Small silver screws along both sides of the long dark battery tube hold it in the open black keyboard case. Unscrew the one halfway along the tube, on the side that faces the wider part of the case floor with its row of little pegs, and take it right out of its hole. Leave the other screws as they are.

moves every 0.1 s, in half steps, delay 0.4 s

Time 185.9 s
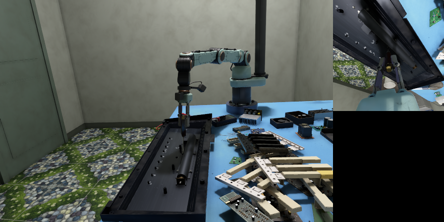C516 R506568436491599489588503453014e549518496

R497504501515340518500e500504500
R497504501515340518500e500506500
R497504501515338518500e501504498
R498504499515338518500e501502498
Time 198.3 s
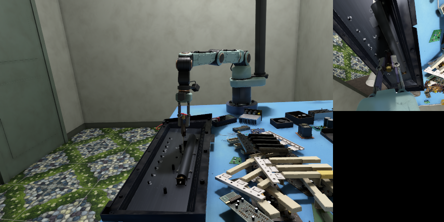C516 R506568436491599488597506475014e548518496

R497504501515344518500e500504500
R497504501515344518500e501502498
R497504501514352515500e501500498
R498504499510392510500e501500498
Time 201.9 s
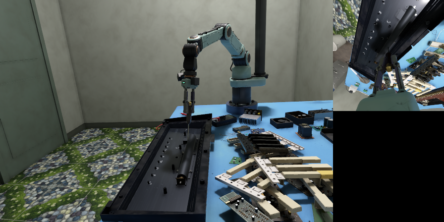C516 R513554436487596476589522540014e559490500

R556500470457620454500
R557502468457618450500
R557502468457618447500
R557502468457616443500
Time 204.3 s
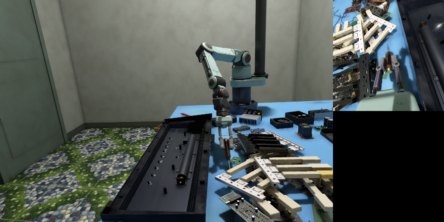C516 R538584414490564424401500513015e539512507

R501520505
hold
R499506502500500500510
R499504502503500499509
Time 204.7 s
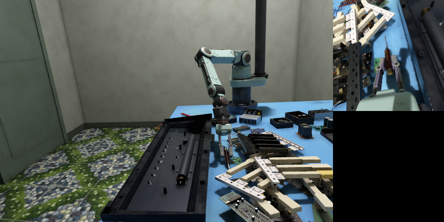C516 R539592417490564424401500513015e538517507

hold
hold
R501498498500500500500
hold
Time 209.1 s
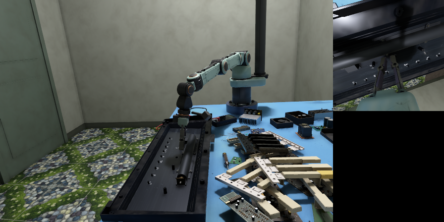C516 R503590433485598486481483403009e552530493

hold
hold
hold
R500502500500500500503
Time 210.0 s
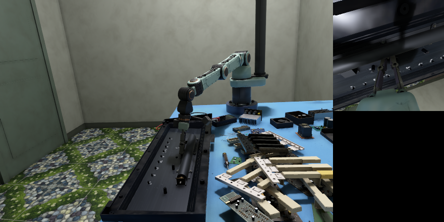C516 R503593433484598486481483403009e552534493

hold
hold
hold
hold
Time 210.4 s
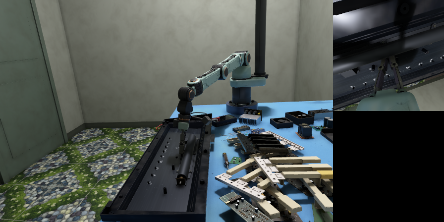C516 R503593433484598486481483403006e552534493

R500500500
R500498500e500486500
R499490502e498480499
R497482501
R495472501
R495470501
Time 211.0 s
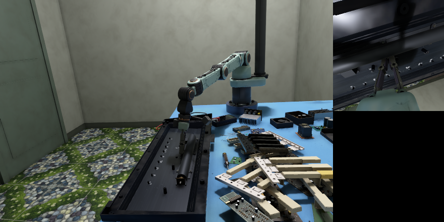C516 R503593433484598486481483403006e552534493

R495476501
hold
hold
hold
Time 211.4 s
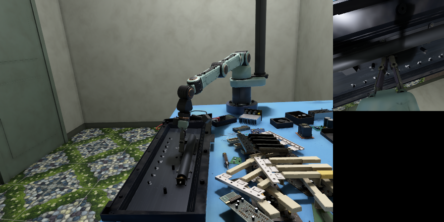C516 R502590433484598486482483403006e552531493

hold
R490500510
R475502523
R459506539499500497500
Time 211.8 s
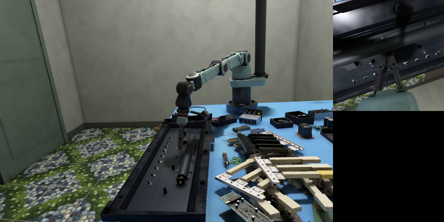C516 R502588434484598486481483403005e551530493

R450512550
R455522546499500497500
R468530532
R484530516
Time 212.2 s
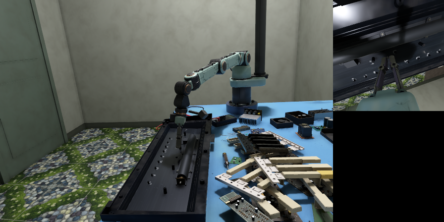C516 R499588436484598486481483403005e550528494

R493524508
hold
R500506500500500500510
hold
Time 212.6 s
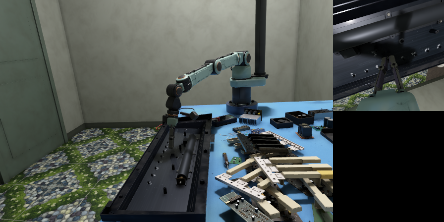C516 R493591442485598485481483403005e546529498

hold
R500500500
hold
hold
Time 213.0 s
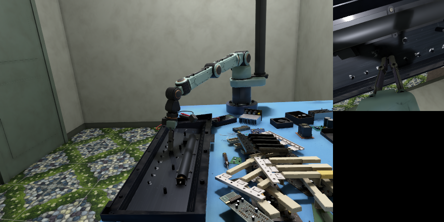C516 R492593443485598485481483403006e546532498

hold
R499490502
R501478503500500500540
R505452507500500500540
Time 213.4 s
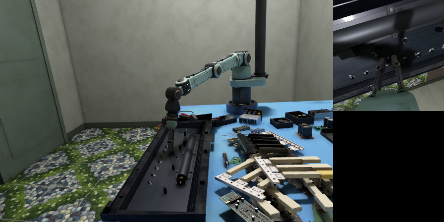C516 R492593443485598485481483403016e546533498

R513430517500500500540
R522402526500500500540
R531386534500500500540
R536382537501500498540
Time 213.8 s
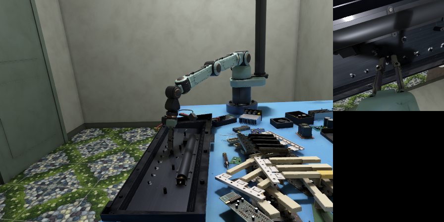C516 R492592443485598485481483403016e545530498

R537392535501500498530
R532414528
R522438522
R513464514
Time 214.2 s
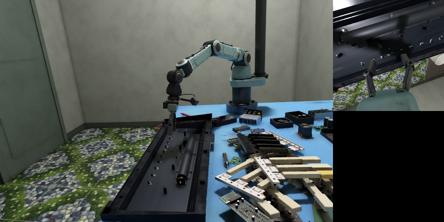C516 R495576447485598485481482403070e546509501

hold
hold
R500498500
hold
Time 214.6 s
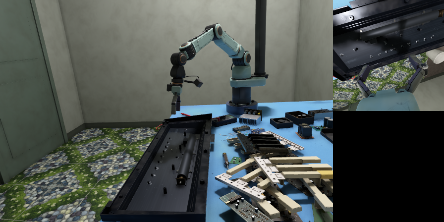C516 R500562451486598485481483403092e550492506

hold
hold
hold
hold
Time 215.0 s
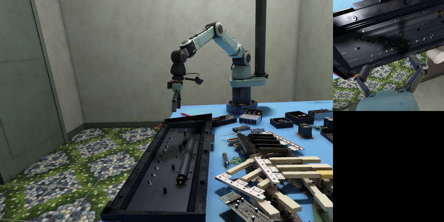C516 R501561452486598485481483403092e550490507

hold
hold
hold
hold
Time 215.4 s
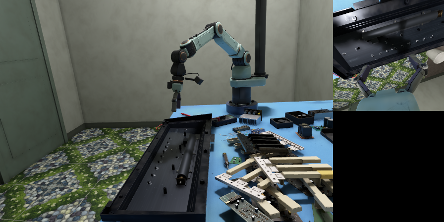C516 R501561452486598485481483403092e550490507

hold
hold
hold
hold
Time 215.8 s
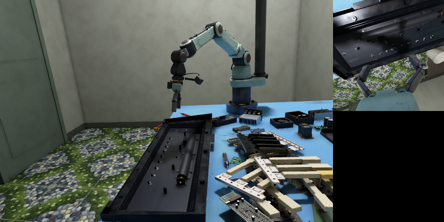C516 R501561452486598485481483403092e550490507

done
